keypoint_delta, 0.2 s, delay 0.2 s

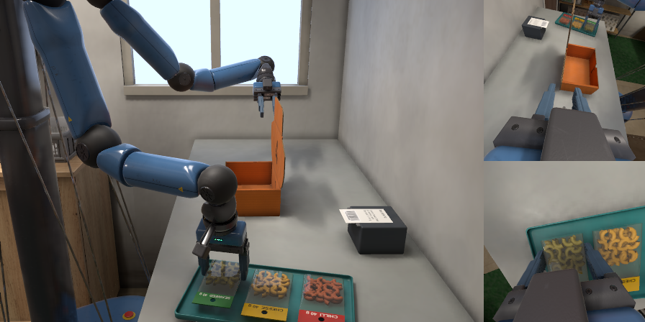R -36 537 814, 4 98 21, 98 0 -20, 76. L 93 342 1467, 4 59 -80, -100 2 -3, 36. Base. Camera 568, 0 33 94, 100 0 0

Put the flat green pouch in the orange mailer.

R507439553504500498496499504 L500500500 B500500500
